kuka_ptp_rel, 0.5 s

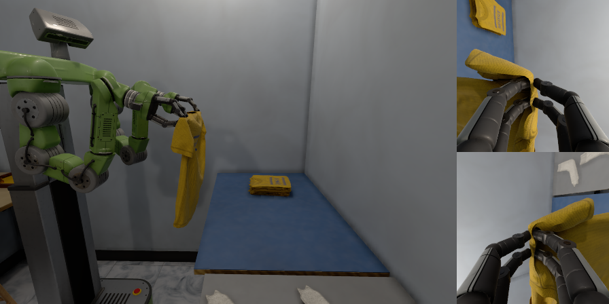R joints -1 -13 67 113 138 122 -42, 534 -194 492, 93 1 -36, -36 0 -93, 0, tips 17 -8 146, 18 6 146, -18 7 147, -18 -9 148. L joints -27 -2 56 114 110 126 -39, 533 85 492, 93 0 -36, 36 0 93, 0, tips 18 6 146, 18 -8 146, -18 -6 147, -18 6 144. Torso joints 719. Base. Camera 712 -946 563, -3 97 -24, 100 3 -1

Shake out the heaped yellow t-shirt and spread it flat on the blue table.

R: PTP_REL {A1 0.14, A2 -0.22, A3 0.16, A4 0.27, A5 0.03, A6 0.20, A7 -0.12}
L: PTP_REL {A1 -0.30, A2 -0.19, A3 0.25, A4 0.10, A5 -0.41, A6 0.15, A7 -0.14}
SET_base({forward -27.5, left -5.9, turn_left 0.00})
